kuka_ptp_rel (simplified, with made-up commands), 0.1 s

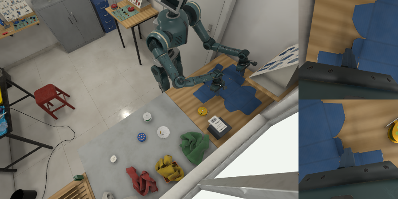R joints 57 19 -75 78 40 -80 74, 552 -85 66, 33 -7 -94, -27 -96 -2, 0. L joints 39 5 -9 63 8 -81 -9, 631 224 67, 36 0 -93, -24 -97 -9, 0. Torso joints 471. Base. Camera 602 -867 1116, -40 33 -86, 77 63 -11

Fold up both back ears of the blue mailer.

R: PTP_REL {A1 -0.72, A2 0.46, A3 0.95, A4 0.73, A5 0.32, A6 2.68, A7 0.13}
L: PTP_REL {A1 -0.18, A2 -0.63, A3 1.16, A4 0.40, A5 1.87, A6 -0.99, A7 -0.02}
